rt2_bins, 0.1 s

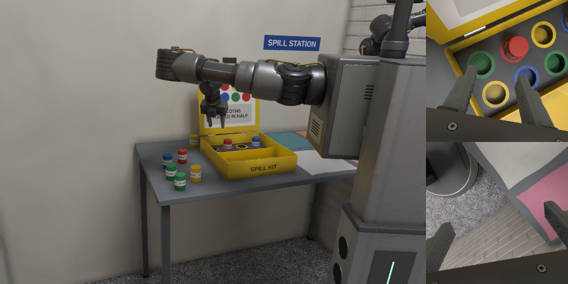R 409 -109 1102, 0 0 -100, 100 -8 0, 110. L 506 468 951, 41 -15 -90, -27 -96 4, 47. Base. Camera -846 469 1340, 94 1 -33, 2 -100 4

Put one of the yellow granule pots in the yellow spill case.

0 128 128 128 128 128 128 0 125 146 128 127 126 119 146 128 128 128
